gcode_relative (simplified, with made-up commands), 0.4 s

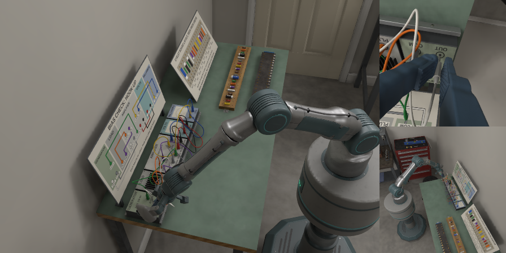R 679 367 89, 43 1 -90, 7 100 4, 10. Base. Camera 252 995 1328, 26 -63 -73, -94 -33 -5

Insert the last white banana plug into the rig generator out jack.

G91 G1 X0.1 Y0.5 Z-14.9 A0.0 B0.0 C0.0 S0.3
